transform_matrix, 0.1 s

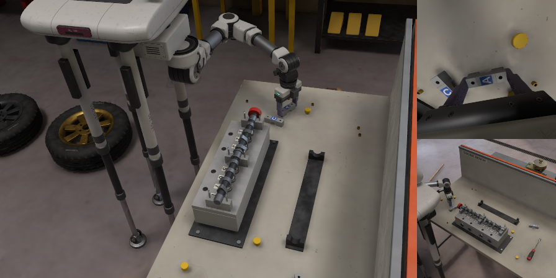R 601 164 842, -1 0 -100, 50 87 -1, 80. Base. Camera 891 -1220 1997, -32 66 -68, 93 34 -11
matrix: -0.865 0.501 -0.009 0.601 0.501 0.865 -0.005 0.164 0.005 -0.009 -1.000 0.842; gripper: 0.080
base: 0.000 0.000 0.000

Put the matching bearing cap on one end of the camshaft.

matrix: -0.865 0.501 -0.009 0.601 0.501 0.865 -0.004 0.164 0.006 -0.008 -1.000 0.844; gripper: 0.068
